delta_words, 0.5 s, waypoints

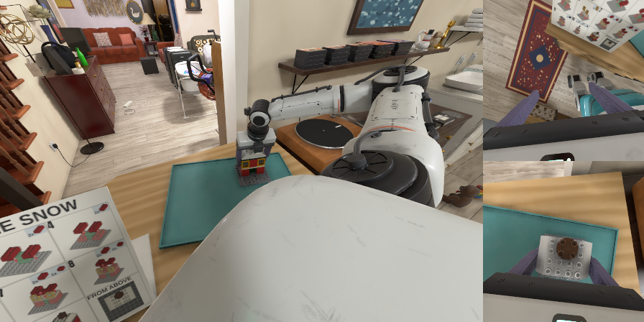R 40 471 555, -7 95 29, 98 0 22, 96. L -301 151 -211, 0 100 0, 50 0 87, 128. Base. Head -60 40. Camera 533, 0 65 76, 100 0 0

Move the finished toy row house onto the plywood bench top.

R right 11 up 21 away 57 tipaway 0 close 6 L near 1 B500500500 E500500
